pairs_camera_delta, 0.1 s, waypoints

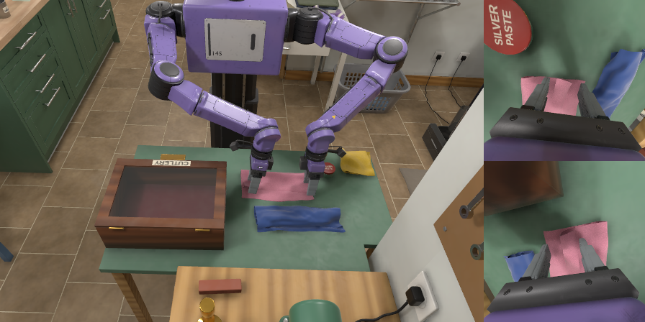R 37 78 1164, -19 80 57, -1 -58 81, 56. L 233 86 1168, -4 82 58, 1 58 -82, 56. Base. Camera 931, 4 -68 -73

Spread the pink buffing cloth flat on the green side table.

R: position x=+0 y=+9 z=-5 rotation rx=+0.1 ry=-0.2 rz=+0.0 grip=-4 | L: position x=+0 y=+9 z=-5 rotation rx=+1.1 ry=+0.1 rz=+0.1 grip=-3 | base forward=+0 left=+0 turn_left=+0.0
